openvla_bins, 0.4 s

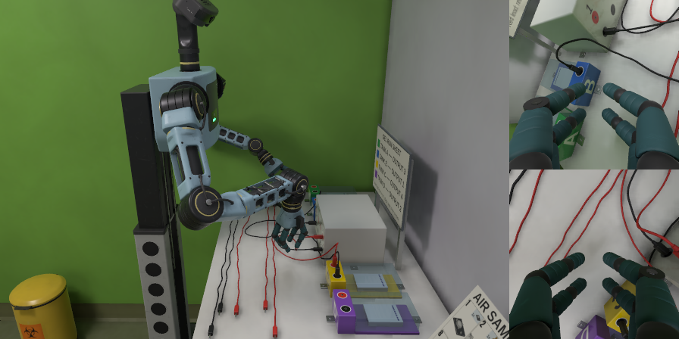R 107 232 1232, -2 89 46, 83 -25 51, 21, tips 19 -19 131, 19 18 131, -19 18 131, -19 -18 131. L 146 67 1656, 64 74 -20, -76 64 -7, 20, tips 19 18 131, 19 -18 131, -19 -18 131, -19 18 131. Base. Camera 763, -2 -94 -34

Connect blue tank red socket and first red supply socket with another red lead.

118 153 80 118 172 146 47 128 128 128 128 128 128 128 128 128 128 128 128 116 132 141 173 125 162 45 128 128 128 128 128 128 128 128 128 128 128 128 128 128 128
